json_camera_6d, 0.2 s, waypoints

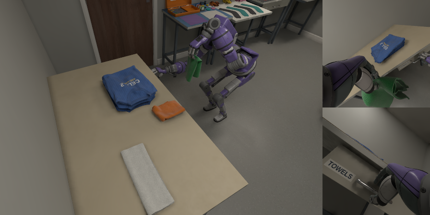R -78 -254 1608, -74 66 12, -47 -39 -79, 35, tips 15 22 124, 21 72 125, 4 72 125, -12 72 122. L 213 -344 1227, -2 69 72, 88 -33 34, 5, tips 9 -39 123, 21 -57 125, 4 -61 125, -12 -57 123. Base. Camera 1697, 2 -69 -73
{"right": {"position": [-0.078, -0.254, 1.608], "rotation": [0.478, 0.644, -0.597, -0.468, -0.389, -0.794], "gripper": 0.035, "thumb": [0.015, 0.022, 0.124], "index": [0.021, 0.072, 0.125], "middle": [0.004, 0.072, 0.125], "ring": [-0.012, 0.072, 0.122]}, "left": {"position": [0.213, -0.344, 1.227], "rotation": [-0.476, -0.643, 0.599, 0.879, -0.332, 0.343], "gripper": 0.005, "thumb": [0.009, -0.039, 0.123], "index": [0.021, -0.057, 0.125], "middle": [0.004, -0.061, 0.125], "ring": [-0.012, -0.057, 0.123]}, "base": [0.000, 0.000, 0.000]}

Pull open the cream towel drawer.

{"right": {"position": [-0.082, -0.250, 1.608], "rotation": [0.477, 0.645, -0.597, -0.479, -0.379, -0.792], "gripper": 0.035, "thumb": [0.015, 0.021, 0.124], "index": [0.021, 0.072, 0.125], "middle": [0.004, 0.073, 0.125], "ring": [-0.012, 0.074, 0.122]}, "left": {"position": [0.213, -0.345, 1.226], "rotation": [-0.467, -0.645, 0.605, 0.884, -0.328, 0.333], "gripper": 0.000, "thumb": [0.018, -0.057, 0.116], "index": [0.020, -0.048, 0.122], "middle": [0.004, -0.055, 0.123], "ring": [-0.013, -0.056, 0.122]}, "base": [0.000, 0.000, 0.000]}
